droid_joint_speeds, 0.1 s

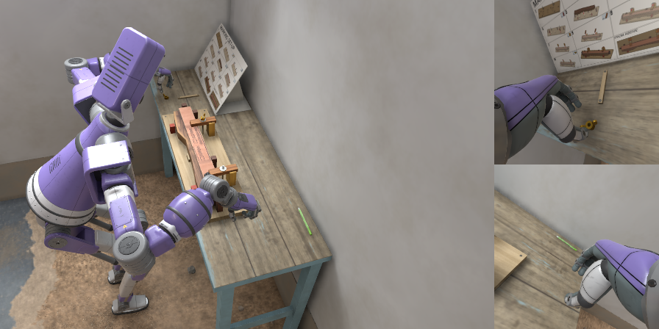R joints 124 94 -79 124 77 -69 33, 452 -371 972, 1 0 -100, 100 -1 1, 44, tips 15 17 124, 24 76 125, 6 76 125, -10 40 66. L joints 142 113 -113 110 56 -59 44, 370 579 849, 0 0 -100, -78 -62 0, 40, tips 15 -19 124, 24 -74 125, 6 -74 125, -10 -40 66. Torso joints 341. Base. Camera 110 -1161 2107, 28 64 -72, 94 -32 7

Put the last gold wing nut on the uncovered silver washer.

[0.00, 0.00, 0.00, 0.00, 0.00, 0.00, 0.00, 0.54, 0.000, 0.000, 0.000, 0.000, 0.000, 0.000, 0.000, 0.000, 0.000, 0.000, 0.000, 0.000, -0.01, -0.02, -0.03, 0.00, -0.02, 0.02, 0.04, 0.58, 0.000, 0.000, 0.000, 0.000, 0.000, 0.000, 0.000, 0.000, 0.000, 0.000, 0.000, 0.000, 0.000, 0.000, 0.000, 0.00]
